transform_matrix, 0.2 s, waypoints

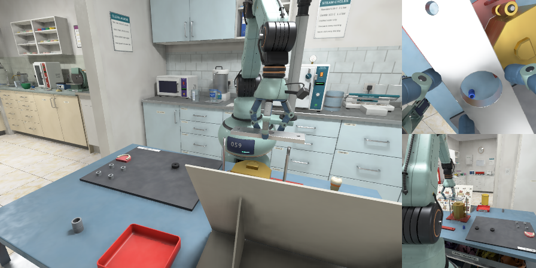R 468 164 1077, 4 0 -100, 51 -86 2, 66, tips 0 -39 146, 41 24 147, -33 16 146. Base. Camera 1072 222 1262, -86 -39 -32, -41 91 0
matrix: 0.861 0.508 0.035 0.468 0.508 -0.861 0.002 0.164 0.032 0.016 -0.999 1.077; gripper: 0.066; thumb: 0.000 -0.039 0.146; index: 0.041 0.024 0.147; middle: -0.033 0.016 0.146
base: 0.000 0.000 0.000

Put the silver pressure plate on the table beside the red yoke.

matrix: 0.861 0.508 0.032 0.431 0.509 -0.861 0.003 0.175 0.029 0.013 -0.999 1.043; gripper: 0.051; thumb: 0.000 -0.032 0.145; index: 0.027 0.015 0.144; middle: -0.025 0.015 0.144
